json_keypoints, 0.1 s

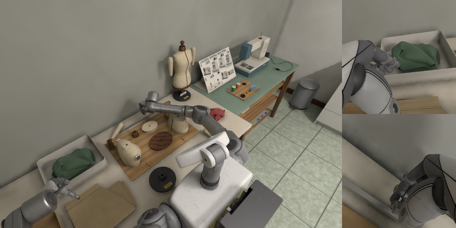R 844 -218 51, 0 0 -100, 100 4 0, 0, tips 19 50 129, 24 60 133, 6 57 131, -11 41 63. L 482 420 252, 11 -41 -91, -97 -26 0, 104, tips 9 10 133, 25 -112 135, 6 -113 135, -11 -113 131. Base. Camera -129 322 1063, 56 -46 -69, -66 -75 -3
{"right": {"points": [844.6, -217.9, 171.1, 834.3, -217.9, 51.1, 854.2, -217.1, 51.1], "thumb": [18.9, 50.1, 129.5], "index": [24.3, 60.1, 133.1], "middle": [6.5, 56.6, 130.8], "ring": [-10.7, 40.5, 63.2]}, "left": {"points": [468.5, 469.2, 361.2, 422.0, 404.1, 252.4, 541.4, 436.5, 252.4], "thumb": [8.8, 9.9, 133.1], "index": [24.9, -112.5, 134.8], "middle": [6.5, -112.6, 135.3], "ring": [-11.4, -113.2, 131.3]}, "base": [0.0, 0.0, 0.000]}

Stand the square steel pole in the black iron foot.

{"right": {"points": [844.5, -217.6, 171.0, 834.1, -217.6, 51.1, 854.1, -216.8, 51.0], "thumb": [19.9, 57.1, 126.5], "index": [23.3, 56.1, 132.1], "middle": [5.9, 54.8, 130.3], "ring": [-10.7, 40.4, 63.2]}, "left": {"points": [468.4, 469.1, 361.2, 421.9, 404.2, 252.3, 541.3, 436.6, 252.3]}}
